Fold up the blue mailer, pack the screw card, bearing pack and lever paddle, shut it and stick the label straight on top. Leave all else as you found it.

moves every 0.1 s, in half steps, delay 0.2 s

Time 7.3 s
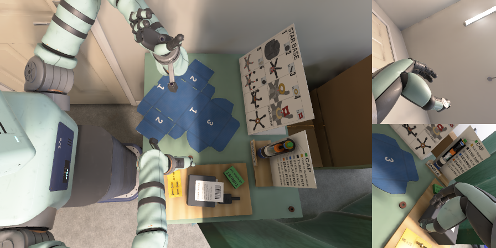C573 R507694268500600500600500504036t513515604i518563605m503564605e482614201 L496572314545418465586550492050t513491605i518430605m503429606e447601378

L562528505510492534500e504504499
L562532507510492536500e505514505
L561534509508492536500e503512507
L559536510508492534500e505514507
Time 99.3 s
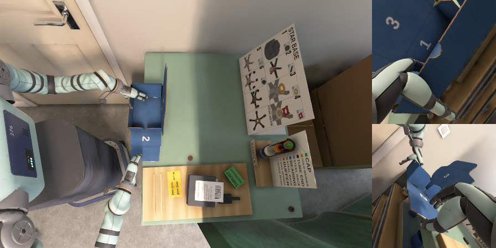C573 R460728274520581554528442577036t513515605i518563605m504563605e431685163 L453729348512599510402511515081t513510603i517420606m503411605e359716357

R505472531
R506450523
R512438526e555462512
R516430535496500501500e569452522 Li501504500m500501499
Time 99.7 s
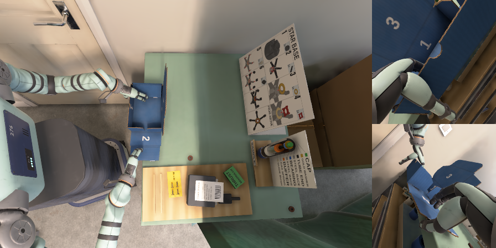C573 R461726280520582554529443577037t513514605i518563605m504563605e434688168 L453729348512599510402511515081t513510603i517420607m503410606e359716357

R518430548489500504500t500502500 Li501504500
R520432560485500505500 Li501503500
R520442573483500507500
R518454580480500509500 Lm499500500
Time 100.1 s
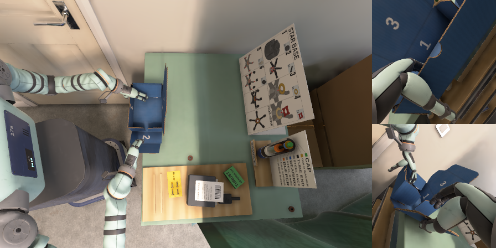C573 R464711288519585549530447580037t513514605i518563605m504563605e449678174 L454729348512599510402511515081t513510603i517420606m504411605e359716357

R518468582478500508500t500503499
R515478578478502508500
R510484569483506507500t500503499 Lm499501501
R505490562489508504500e521488577
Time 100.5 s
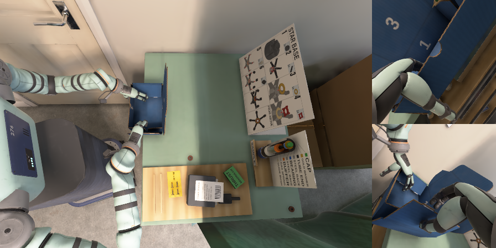C573 R467703305514593535533462587036t513514604i518563605m504563605e466668194 L454730348512599510402511515081t513510603i517419606m504410605e359716357

R500500557496514501500t500503500e508510568 Li501505501m498501501
R501512553498522502500e499528565
R502526547497526504500
R501532539495526503500t503505500
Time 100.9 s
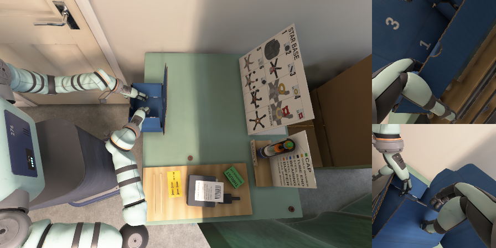C573 R468702317513595527541470586037t511514604i518563605m504563605e471665212 L454729348512599510402511515081t513510603i517419606m504410605e359716357

R500522522498516502500
R501510508500506500500 Li501506501
Rt503502500 Lm499502500
hold
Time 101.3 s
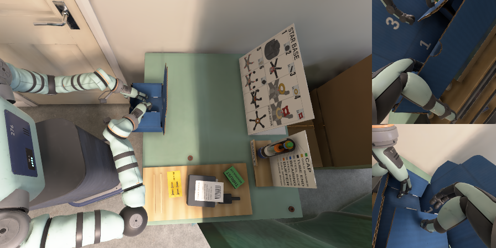C573 R468707324515596523554473580034t512516604i518563605m504563605e469672223 L454730348512599510402511515081t513510603i518419606m503410606e359716357

hold
R502500502t502500500 Li500507501
hold
hold
Rt502499500
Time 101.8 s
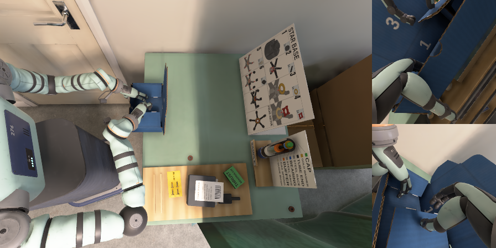C573 R468707323515596523554473579034t513517604i518563605m504563605e469672223 L454729348512599510402511515081t513510603i518419606m503411605e359716357

Lm499500500
Rt501498501
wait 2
Rt501498500
Rt501497500
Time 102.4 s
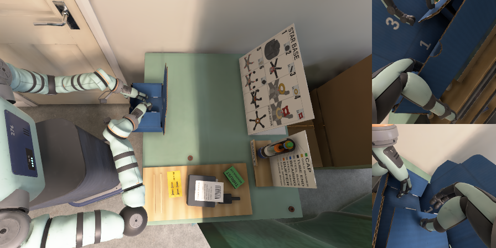C573 R468707323515596523554473579034t513517605i518563605m504563605e469672223 L454729348512599510402511515081t513510603i517419606m503411605e359716357

hold
hold
hold
Rt500497500
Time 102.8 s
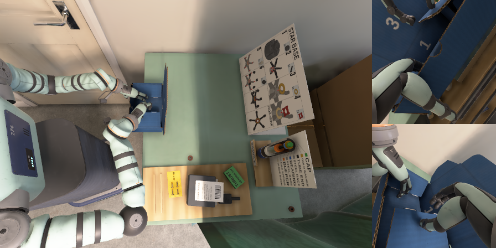C573 R468707323515596523554473579035t513516605i518563605m504563605e469672223 L454729348512599510402511515081t513510603i517419606m503410605e359716357

hold
Lm500500499
hold
hold
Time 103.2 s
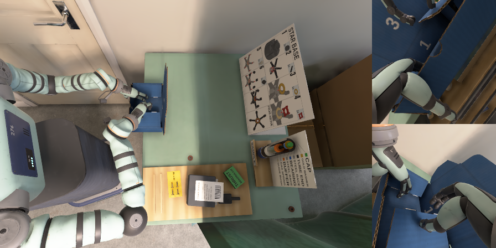C573 R468707324515596523554473579036t513515604i518563605m504563605e469672223 L454729348512599510402511515081t513510603i517419606m503410605e359716357

Lm499500500
hold
Rt500498500 Lm499501501
Lm499501501
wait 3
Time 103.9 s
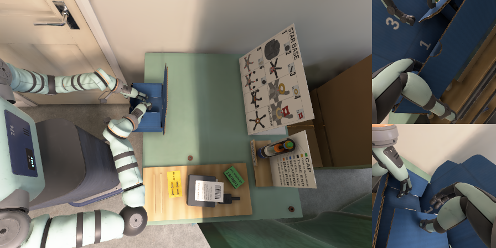C573 R468707324515596523554473579036t513515604i518563605m504563605e469672223 L454729348512599510402511515081t513510603i517419606m504410605e359716357

hold
Rt499499500 Lm498501501
hold
Lm498501500
hold
Li501508502
Lm499501500
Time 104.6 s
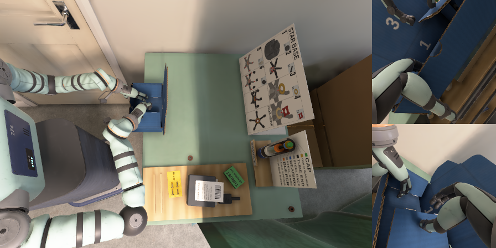C573 R468707324515596523554473579036t513515604i518563605m504563605e469672223 L454730348512599510402511515081t513510603i517419606m503410605e359716357

Li501507501
Rt500499501 Li501506501
hold
Li501505501
hold
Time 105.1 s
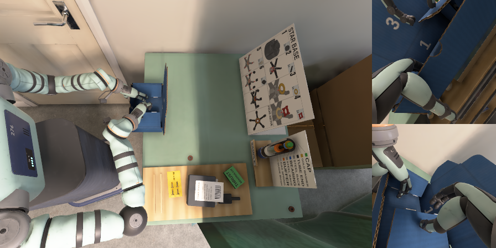C573 R468707324515596523554473579036t513515604i518563605m504563605e469672223 L454729348512599510402511515081t513510603i518419606m503410605e359716357

hold
Li501504501
Rt499499500
Li501504500
Rt499499499 Li501503500
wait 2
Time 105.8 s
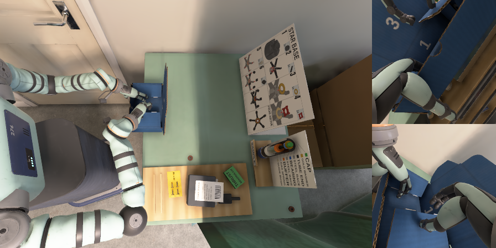C573 R468707324515596523554473579036t513515605i518563605m504563605e469672223 L454730348512599510402511515081t513510603i518419606m503410605e359716357

Li500504501m500501500
hold
Li500505501
Lm499501500
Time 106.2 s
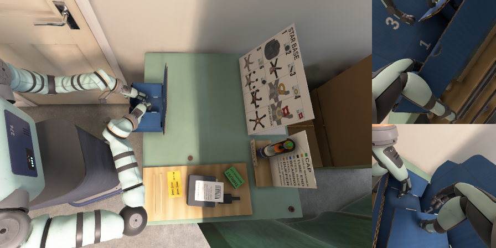C573 R468707324515596523554473579036t512515604i518563605m504563605e469672223 L454730348512599510402511515081t513510603i518418606m503410605e359716357

hold
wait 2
R506518503489506504500t500504500i500496500m499496500
R509534506480512509500t500509500i500490500m499490500 Li500505501
R509538506478512508500t500504500i500497500m500499500
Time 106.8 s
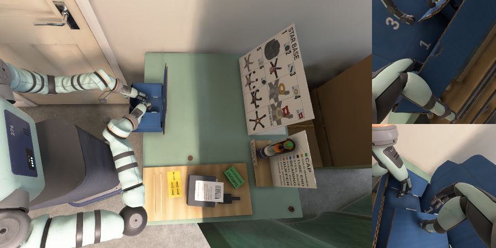C573 R468708323515596521555474579036t513515604i518563605m504563605e469672223 L454730348512599510402511515081t513510603i517419606m504410605e359716357

R507536505476510510500t501516497i500491498m500496499 Li501506501
R506534501476510510500t503527490i499483494m501492496
R505534495476508510500t504533485i499478491m500487495
R504534490478506510500t503524488i499483493m500489496
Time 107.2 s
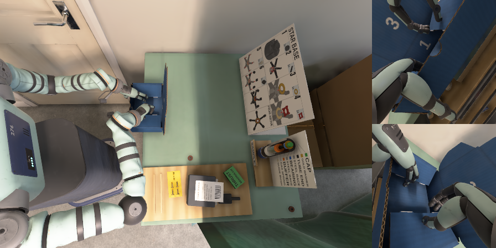C573 R469716324509600503563492577017t513527603i518554604m503557605e468672231 L454730348512599510402511515081t513510603i517419606m504410605e359716357

R502530488480504511500t502513494i500489495m500493498 L501518506i500507501
R503526484483502507500t501504499i501492498m500497501 L500504514503502509500
R501524482487502506500t499482507i501507503m500506504e501496504 L500492522505504509500m498501500
R499516484489502506500t499481506i501507503m500509505 L500488524505502509500i499507501
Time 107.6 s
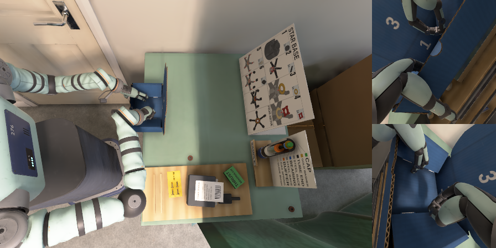C573 R469723321501599486566509574000t513543598i516547603m503547601e467672236 L454729349512599510402510515081t513510603i518419606m504410605e359716357

R497506481491500505500m500510505 L497490520506498509500i499506501m498500500
R498502479493500503500m500504502 L495492517507498507500m498499500
R498504477496500501500t497489503m500499500 L497492518507498507500i499503501e514496502
R498506479496500501500t497490503m500498499 L499494518507498507500i500494499
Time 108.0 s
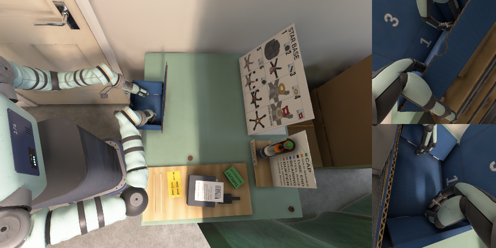C573 R470727317497598478566518573010t515532602i518554606m503555606e468671236 L454728354507599513402504517080t513510603i518424607m504411605e362715360

R500508480493500503500t496489503 L501494518507496505500i500487498m496501501
R499508484i500499499 L500496520507496505500i501486497m495503501
Rt493485504i500499500 L500496522507496505500m494505501
Rt492484503 Lm493506501
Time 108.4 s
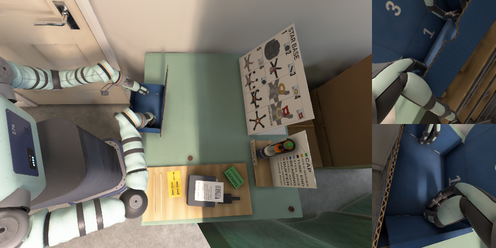C573 R469727314496597475566522572009t517532603i518553606m503554606e468670235 L454727357502599517402499518081t513510603i517417606m508406605e364714361

R499504492500500500500t491483503 L499496508i500498499m492506501
Rt490482502 Lm491507501
Rt490481502 Lm490508501
Rt490482502 Lm490509501
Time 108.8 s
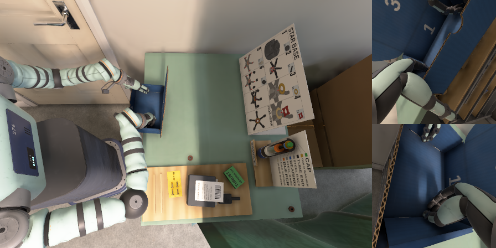C573 R469727314495597474566522572010t516530604i518553606m503554606e468670235 L454727359501598518402497518081t513510603i518413605m509407605e365713363

Rt490483501i499502500 Lm489509501
hold
L497498506m490508501
Ri500503501 Lm489509501
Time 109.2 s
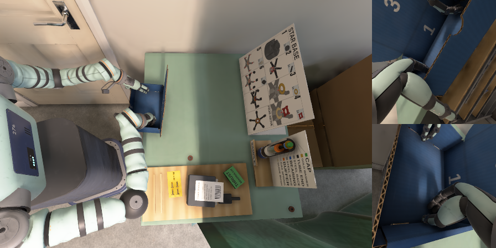C573 R469727314495597475566522572015t513525606i518551605m503554606e468670235 L454727359501598518402497518081t513510603i518414605m507409605e365713363

Rt491487499i500504501
Lm489509501
Lm489509501
Lm488509501
Ri501505501
Lm488509501
Rt491487500i501506502
Lm488509501
hold
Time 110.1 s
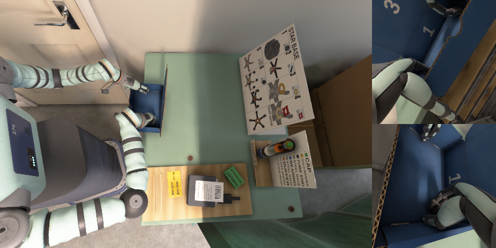C573 R469728314495597474566522571015t513525605i518552604m503554606e468670235 L454727358501598518402497519081t513510603i518414605m504411605e365713363

Ri500506502
Rt491487499i500506501
Ri500506501 Lm489508500
hold
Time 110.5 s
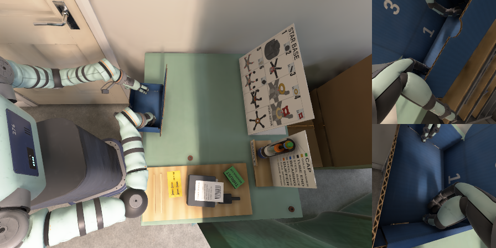C573 R469727314496596474566522571015t513526605i518552605m503554606e468670235 L454727358501598518402498519081t513510603i518414605m504411606e365713363

Rt490486500i501506501 Lm489507500
Ri501507502
Rt492488501i501506502
Rt498500500i500499500m500498499
Rt500508498i500495498m500496498
Rt500508498i500494498 Lm489506500
Rt499503499i500496499m500499499
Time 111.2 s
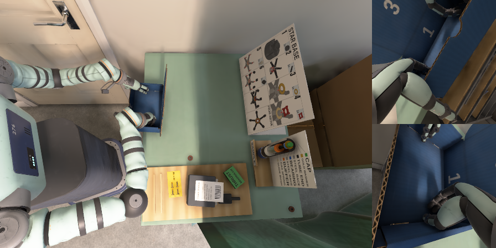C573 R469727314496596474567522571014t514527604i518552605m503553605e468670235 L454727358501598518402498519081t513510603i518414605m503411606e365713363

Rt497490503i500505502m500503502
Rt496486504m500503502
Rt495485503m500502501 Lm491505500
Rt495487502i500505501
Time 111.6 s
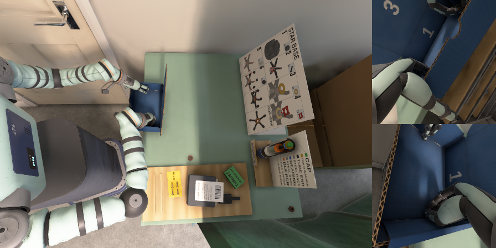C573 R469728314495596473566524571002t516535602i518549604m503551604e468670236 L454727359501598518402498519081t513510603i518414605m502411605e365713363

Rt495487501i500506502
Rt495487501i500507502 Lm492505500
Rt494486500i500507502
Rt494485500i500509502
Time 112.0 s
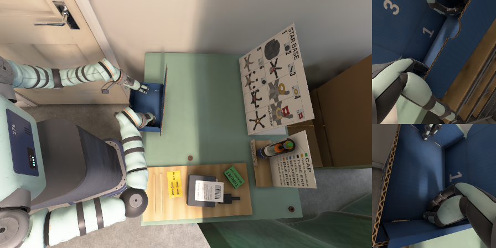C573 R469728314495596473566523571009t515530604i517549604m503553605e468670236 L454727359501598518402498519081t513510603i518413605m502410605e365713363

hold
Rt493485500i501510502 Lm492506501
Rt492486501i501510502 Lm492506501
Lm492506501
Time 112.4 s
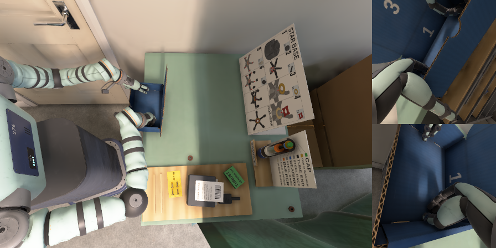C573 R469727314495596473566523571012t515527604i517551605m503553605e468670236 L454727359501598518402498519081t513510603i518413605m503410605e365713363

Rt491487501i501509502
Rt490487500i501509502
Ri501509502
Rt489486500i501509502
hold
Rt488486500
Ri501510502 Lm491507501
Rt488486500
Rt487486500
hold
Rt486486500
hold
Rt486486500i502511502
Rt487486500
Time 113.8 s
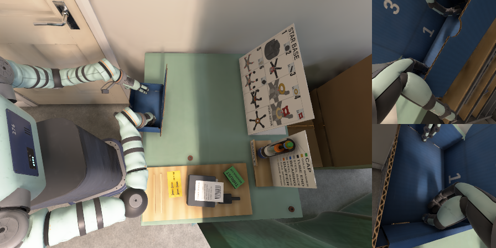C573 R469727314496596474567522571014t514526604i518552605m503553605e468670236 L454727359501598518402498519081t513510603i518413605m504410605e365713363

Ri501509502
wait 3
Ri501508502
Rt488485499
hold
